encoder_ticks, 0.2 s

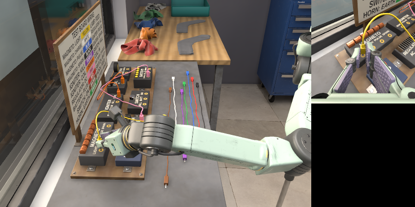R joints -70 76 65 71 72 67 47, 876 251 95, 64 -54 -55, -65 -76 0, 11. Torso joints 605. Base. Camera 697 854 594, 5 -85 -52, -100 -4 -2
1253,2912,2788,2862,2866,2812,2583,11,605,0,0,2048

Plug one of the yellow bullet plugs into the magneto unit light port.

1252,2905,2792,2863,2869,2809,2588,0,605,0,0,2048
